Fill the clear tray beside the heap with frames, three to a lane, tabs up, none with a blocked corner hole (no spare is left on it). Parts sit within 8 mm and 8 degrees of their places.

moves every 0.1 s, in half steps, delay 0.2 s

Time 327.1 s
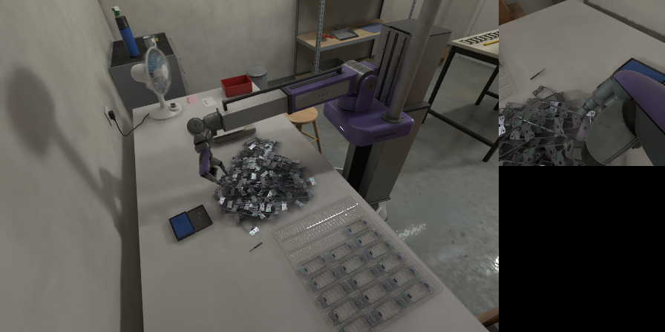C543 R461678425567572484456522413014t515523622i515571623m507532570r492529564l483531556e461637468

R497492495509500508500t501511498i502489499
R491486484519502516500t500510498i501491499
R482478470535504530500t500508498i501492499r500500499l501500501
R474476460547508540500t500507499m500501502l501500502
R469474455557508551500t501506499i501493499m500501503r500501500l501500503
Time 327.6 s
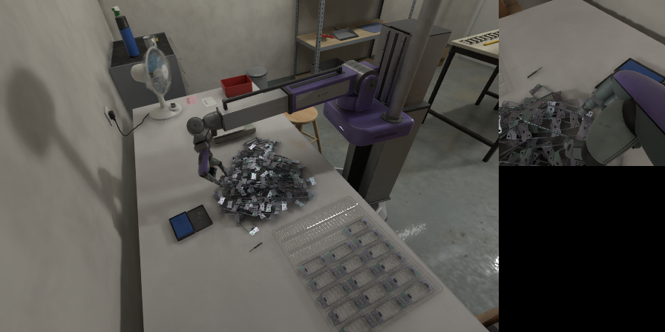C543 R460677423562577489453526415014t515523622i515572623m507532570r492529564l483531556e463631462

R465476454559510557500i501494499m500501504r500501501l501500504
R465480452556508563500t501506499r500501502
R466486450554506564500i500495500m500500503l500500504
R471492445553502568500m500500503r499500501
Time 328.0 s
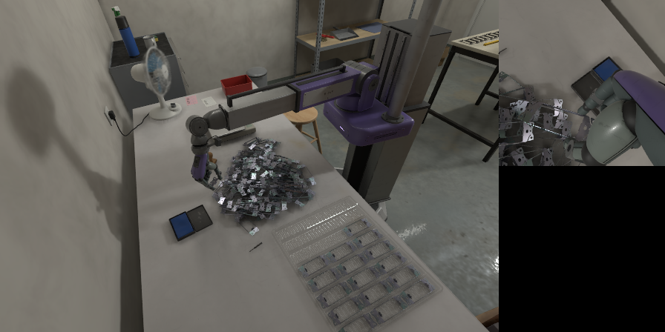C543 R452673416534592518438537430015t515522622i515572623m507533573r492530566l483531558e473618438

R476500440551500570500r499500501l500500503
R488508430548492571500
R498516420546486573500
R514524407544478573500
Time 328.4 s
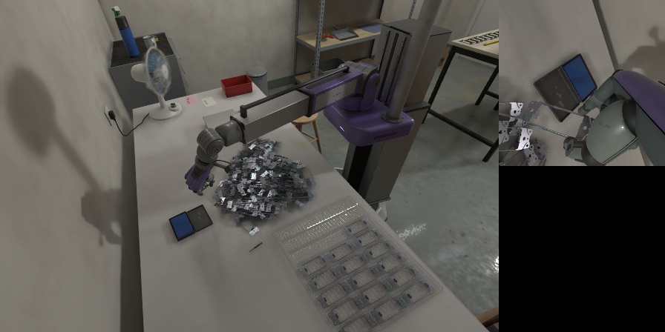C543 R445673406495587549423528443015t515523622i515572623m507533576r492530569l482531561e488622413

R528530398541472568500m500501501l501501502
R543536391538466563500
R555538387533464558500r500499500
R563540395527464549500m500500501
